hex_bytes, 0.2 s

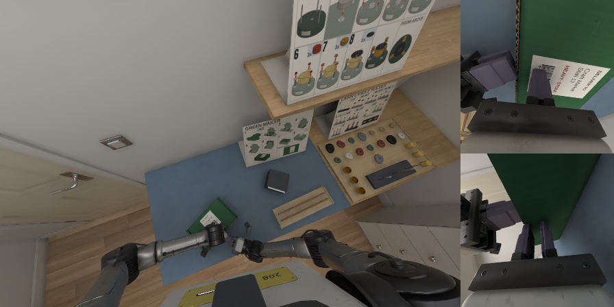R -31 914 -121, -93 17 32, 16 99 -5, 14. L -64 889 -81, -1 100 1, -72 -1 69, 0. Base. Head -12 69. Camera 974, 0 93 36, 100 0 0

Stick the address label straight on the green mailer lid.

7FD800777800800800CDA7FF807758800800800D72800800800800800
